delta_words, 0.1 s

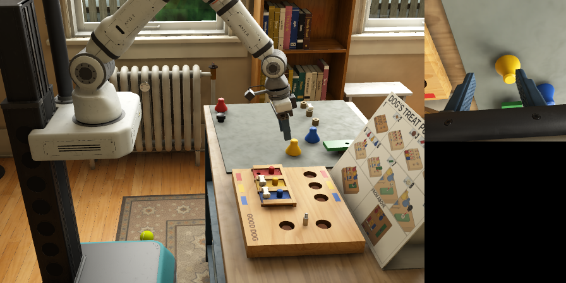R 226 651 1360, 21 98 2, -8 0 100, 54. Base. Camera 751, 0 45 89, 100 0 0

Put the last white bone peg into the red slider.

R right 22 down 1 away 53 tipleft 1 B500500500
